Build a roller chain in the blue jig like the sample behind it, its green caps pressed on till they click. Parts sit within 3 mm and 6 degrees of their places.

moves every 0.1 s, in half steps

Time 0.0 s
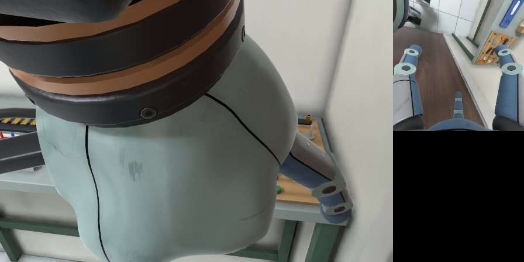C535 R502545288515593533539464585142t500418647i571541647m429541647e457469189

hold
B503502502
B512506508
B523511515
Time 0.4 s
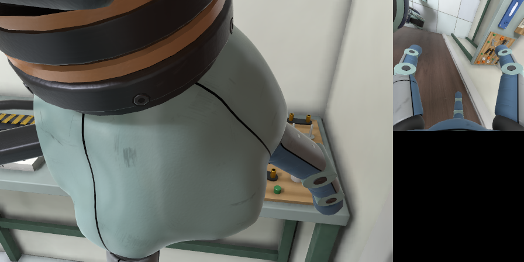C535 R501545291515593534537463585142t500418647i571541647m429541647e458469191

B534517522
B543522528
B550526533
B555528536
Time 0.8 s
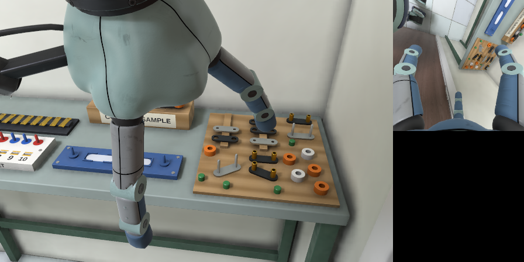C535 R494545315512593534529464588142t500418647i571541647m429541647e460469210

B555529537
B554529536
B551527534
B546524531
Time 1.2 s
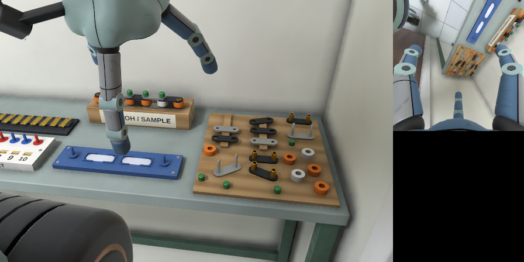C535 R484545343508593535520464591142t500418647i571541647m429541647e461469235

B539520526
B529514520
B518509512
B507503505
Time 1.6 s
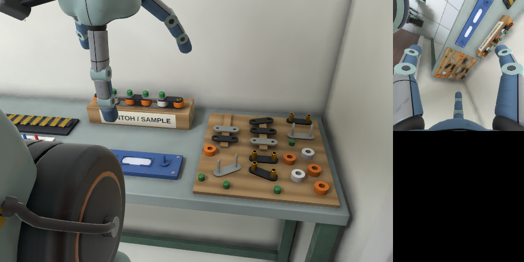C535 R477545357506593535515464592142t500418647i571541647m429541647e461469249

hold
hold
hold
hold
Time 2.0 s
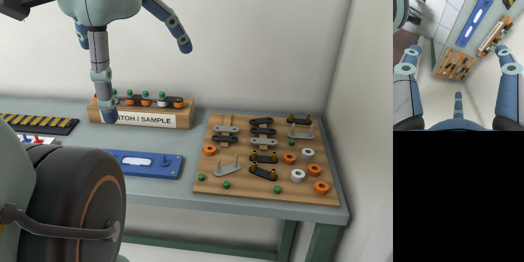C535 R478545355506593536515464592142t500418647i571541647m429541647e461469249

hold
hold
hold
R515502512496494500500t500512500i490494500m510494500
R532502526493488499500
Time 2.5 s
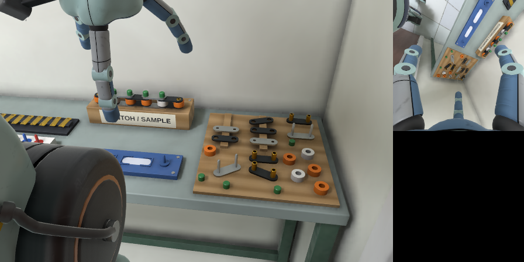C535 R479545356505594535513465593142t500421647i568539647m432539647e459468252

R541506535490484498500t500511499i491495499m509495499
R543508534490482498500t500507499i491495499m509495499
R545512533490482498500t500506500i490495500m510495500
R545514533490484498500t500505500i490494500m510494500
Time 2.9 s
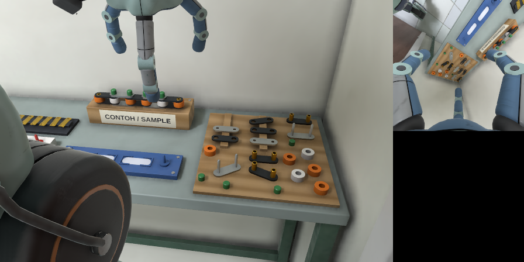C535 R488547364502596528500472596112t500434646i555532646m445532647e454461270

R543518534490484498500t500506500i489494500m511494500
R543520534490482498500t500507500i490494500m510494500
R542522532489484497500t500508500i490494500m510494500
R541524530491486496500t500508500i490494500m510494500
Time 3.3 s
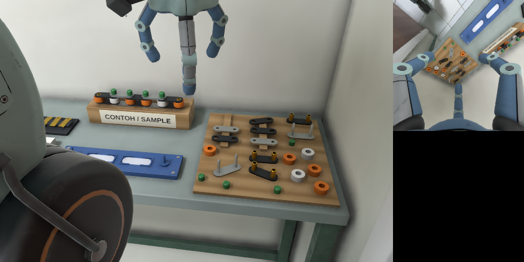C535 R498551371500598519488481597088t500443647i543525647m457525647e459457287

R539528531492484497500t500509500i490494500m510494500
R536530531492484497500t500509500i490494500m510494500
R535532529492486497500t500510500i490494500m510494500
R534534525493488499500t500512500i489494500m511494500
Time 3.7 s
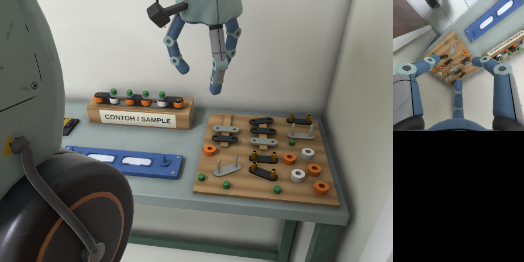C535 R506558377500599513476488596063t500454647i531518647m469518647e467457302

R531538524493488499500t500512500i489494500m511494500
R530542523492488497500t500512500i489494500m511494500
R528544524494488497500t500512500i491495500m509495500
R526546523495490498500t500512500i495497500m505497500
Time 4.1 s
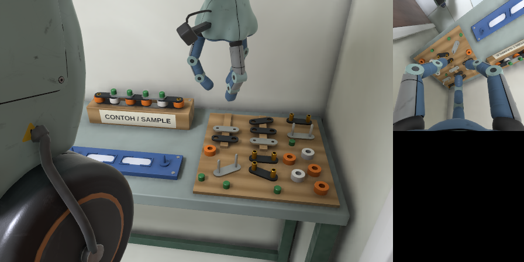C535 R513567382499600507467493594034t500469647i519511647m481511647e474459315

R523546517496492500500t500512500i497498500m503498500
R522550516496492500500t500503499i495497498m505497498
R519552515496492497500t500508496i486492493m514492493
R515552512496494497500t500503499i496498498m504498498
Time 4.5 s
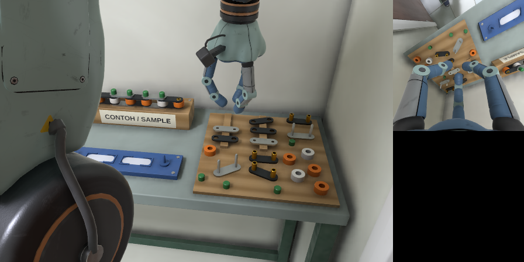C535 R518578386499600503461497592016t500479645i512507645m488507645e481463326

R512552510497496499500t500510497i491495495m509495495
R511554508497496499500t500514494i486492491m514492491
R511554508499496498500t500498501i504502502m496502502
R508554507t500493504i510506505m490506505
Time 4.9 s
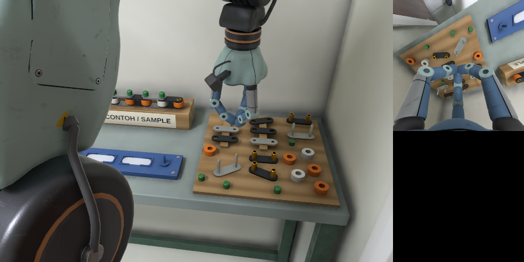C535 R520590388500600501458499591000t500489642i506502642m494502642e486467335

R505556504500498500500
R501554502i506504503m494504503
R500542500t500500501
R500528500
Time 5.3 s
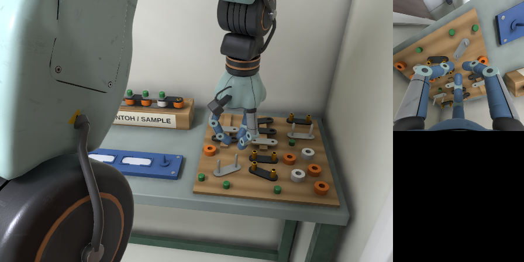C535 R521601388500600500457500590019t500482646i515508646m485508646e490472342

R500514500
hold
hold
hold
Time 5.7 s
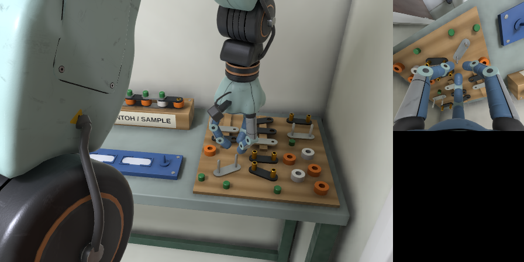C535 R521603388500600501457499590019t500482647i515509647m485509647e491473343

R503514496499500498500
R503530492
R502536495
R502534499t500505500i496498500m505498500
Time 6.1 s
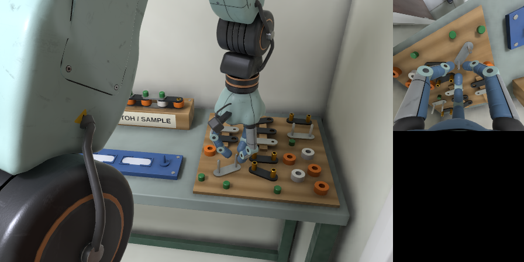C535 R521609387501600500457500590019t500482647i515509647m485509647e492475345

R500526500
R498518501t500506500i495498500m505497500
Rt500506500i495497500m505497500
R500502500t500505500i495497500m505497500
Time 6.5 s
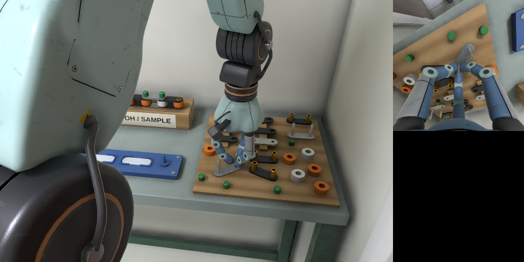C535 R521612388501600500457500590006t500490647i510506647m491506647e494477348

Rt500506500i495497500m505497500
Rt500501499i499499499m501499499
Rt500508495i490494493m510494493
R500498500t500515491i481489486m519489486
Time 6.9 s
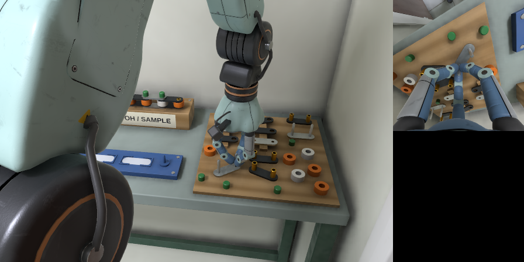C535 R521612387501600500457500590001t500492646i508505646m492504646e494477348

R493484499500502500500t500520487i475486480m525486480
R480470501500506500500t500519488i476486482m524487482
R449462506500512500500i476486481
R419462509500518500500
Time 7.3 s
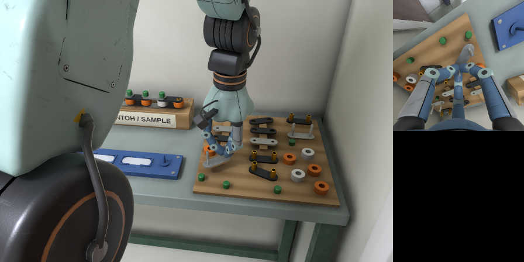C535 R513606388501600500463500593000t500493646i508505646m493503646e489473345

R402468511500524500500
R395478510500526500500
R395488510498526501500
R391492512498526501500
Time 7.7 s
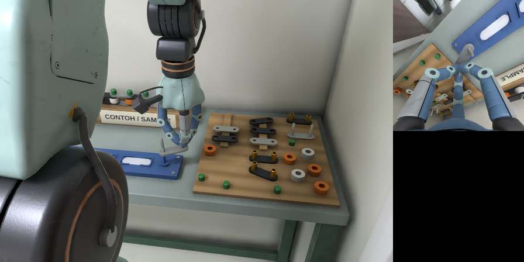C535 R490601391502600500482501598000t500493646i508505646m493503646e478469341

R391498512501526502500
R389502513501528502500
R393508511501528502500
R393514511501526502500
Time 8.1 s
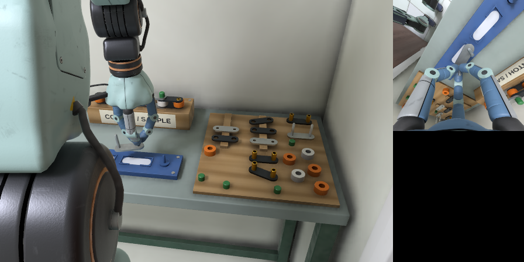C535 R466602394502600500503500600000t500493646i508505646m493503646e469469342

R405522509501524502500
R421528508499520503500
R449526506499512503500
R475522504501506502500m523489483
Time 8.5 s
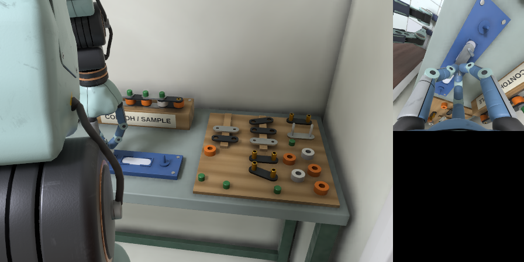C535 R452608395501600500515500599000t500493646i508505646m493503646e462473348

R494512501
hold
hold
hold
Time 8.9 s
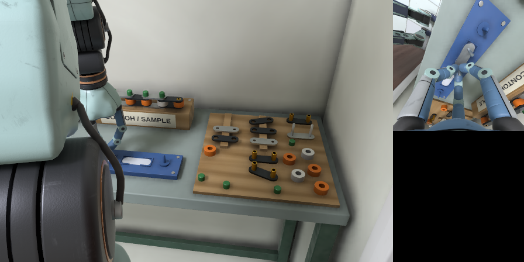C535 R451609395501600500515500599000t500493646i508505646m493504646e462473349

R501506502502506508500
R504510503503510514500
R504510500501508511500
R502508499
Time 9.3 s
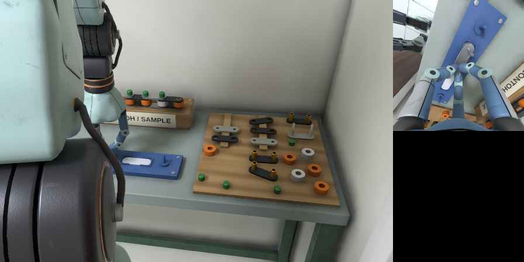C535 R452610396494600502521500598000t500493646i508505646m493504646e463474350

R500508500
R498506501
hold
R500500500
hold
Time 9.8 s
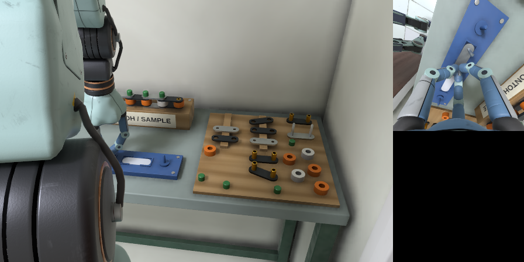C535 R452611396494600502520500598000t500493646i508505646m493504646e463475351

Ri475485480m524490483
Rt500513492i480489486m518492488
Rt500505497i493496496m507497496
Rt500499500i501501500m499500500
Rt500497500i503502500m497501500
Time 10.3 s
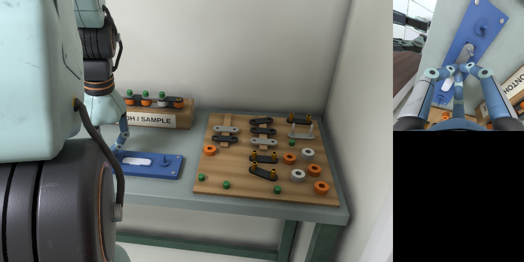C535 R452611396494600502521500598002t500492646i509505647m493504646e463474350

Rt500495500i504502500m496502500
hold
Rt500497500i501501500
Rt500498500i501500500m498501500
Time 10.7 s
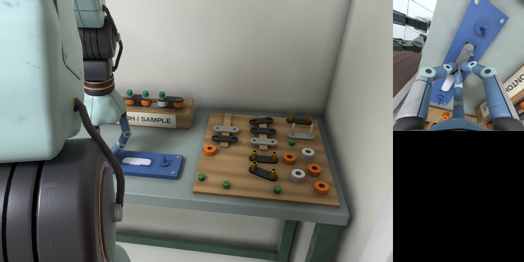C535 R452611396494600502521500598011t500487646i512507646m489506646e463474350

R500498500t500497500i501501500m498502500
R500482500m498501500
R505462502
R530454505499500498500
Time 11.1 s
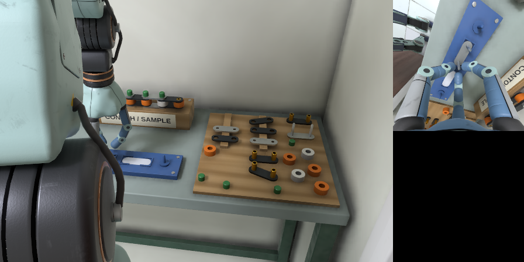C535 R453606396494600502520499598014t500485646i513508646m487507646e464472347

R557456510498500496500t500499501
R580470514500498496500m499501501
R592484515500498496500
R597490517499498494500
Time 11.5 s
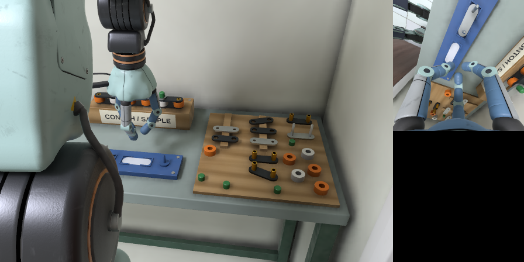C535 R471600399497600501520499598016t500484647i513508647m486508647e470470343

R599494516
R597496517499500494500
R599498516499500494500
R597498517499498494500
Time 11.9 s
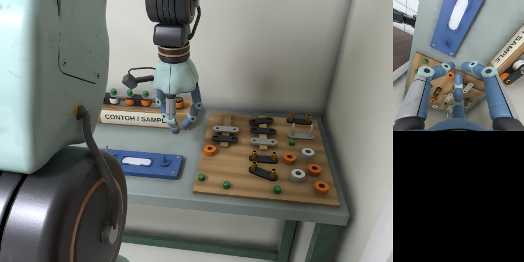C535 R493599402500600500519500598016t500484647i513508647m486508647e478471345

R599498516499498494500
R597500517
R597502517499500494500
R597502517499498494500
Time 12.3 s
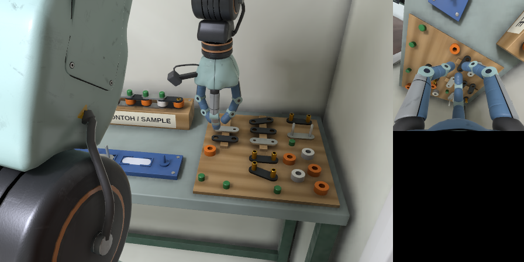C535 R515599406504600499518500598016t500484647i513508647m486508647e486475349

R599502516499498494500
R599502516499498494500
R597504517501498493500
R597506517
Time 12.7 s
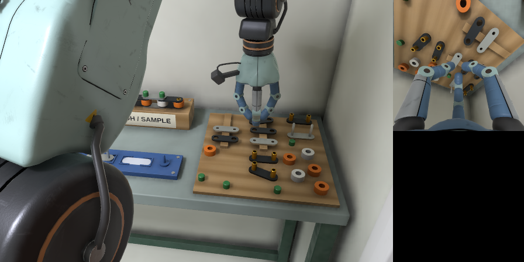C535 R537600409507600499516500599016t500484647i513508647m486508647e495481353

R599506516500500496500
R597508517499500494500
R597510517499498494500
R590514516499498494500
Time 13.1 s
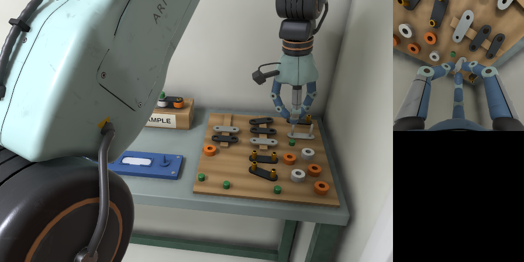C535 R558601413510599498516500599016t500484647i513508647m486508647e506490356

R579518513
R554518508500500496500
R530514505
R510508502
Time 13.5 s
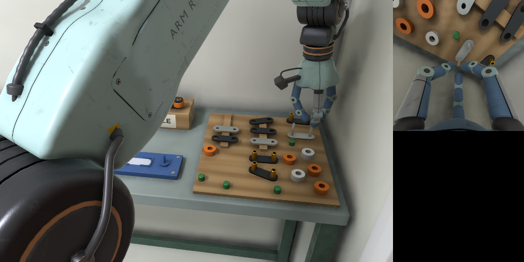C535 R569605414512599498516501599016t500484647i513508647m486508647e512498359

hold
hold
hold
R500520500
R500538500t500506500i496497500m505497500
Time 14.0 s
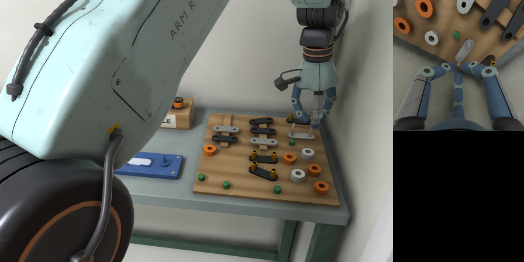C535 R568607414513599498516500599016t500484647i513508647m486508647e513498360

R500536500
R500520500t500506500i496497500m505497500
R500508500t500506500i495497500m505497500
Rt500506500i495498500m505497500
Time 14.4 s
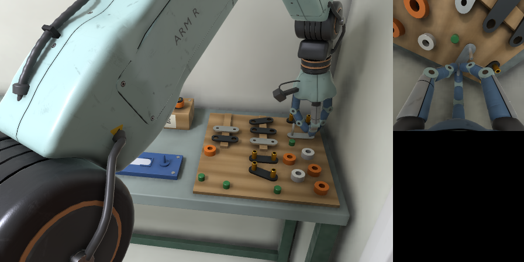C535 R569612414513599498516500599004t500490647i509505647m491505647e514501361

Rt500502499i499500499m502499499
R500502500t500508494i490494493m511494492
Rt500516490i481489486m520488485
R498498501t500520487i475485481m525485480
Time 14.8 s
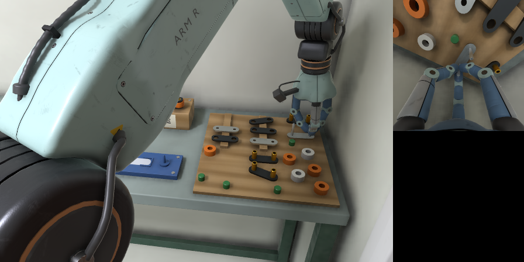C535 R569612414513599498516500599001t500492646i508504646m493504646e514501361

R493484499i476486481
R482470496
R454456490m524487481
R427454482
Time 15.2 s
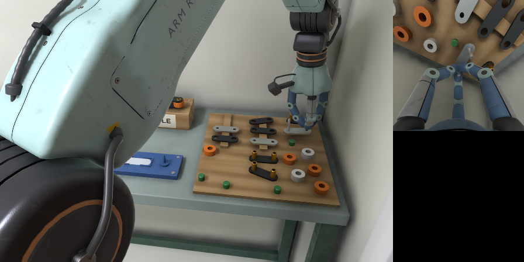C535 R563606413513599498516500599000t500493646i508504646m493503646e510495359

R412460479
R406472480
R403480479
R402484477
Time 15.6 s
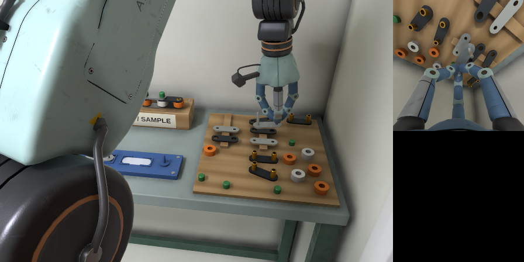C535 R543599409513599498516500599000t500493646i508504646m493503646e498483353

R400488478
R402492477
R402496477m524488482
R400498478
